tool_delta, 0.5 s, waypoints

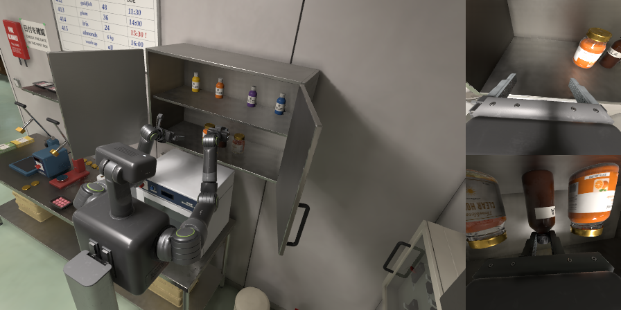R 13 623 1321, 28 12 95, -96 0 28, 26. L -258 676 1302, 41 42 81, 89 0 -45, 110. Camera 2194, 5 51 86, 99 -10 0

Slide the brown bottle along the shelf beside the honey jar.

R502499501501500500520 L500500500500500500500
